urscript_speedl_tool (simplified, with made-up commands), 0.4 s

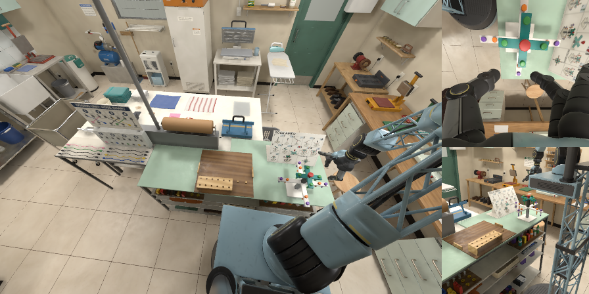R 650 808 408, -1 100 3, 13 -3 99, 59, tips 0 -42 176, 30 122 159, 0 40 178, -30 122 159. Base. Camera 2090, 0 81 59, 100 0 0

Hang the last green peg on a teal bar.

halt
